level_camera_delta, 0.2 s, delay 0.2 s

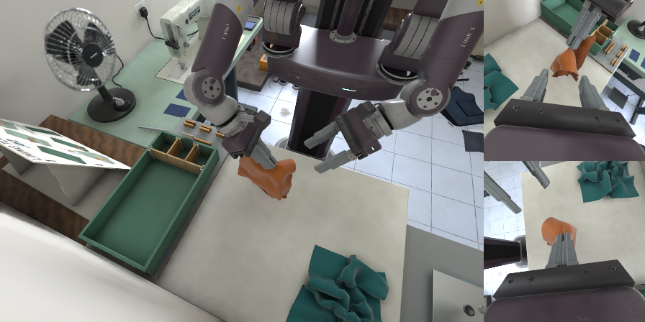R 43 474 302, 57 79 -24, -40 0 -92, 3. L 153 460 309, -77 62 -14, -17 0 98, 60. Base. Camera 657, -3 84 54, 100 4 0

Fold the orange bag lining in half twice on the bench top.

R500500500500500500499 L463512505499492505500
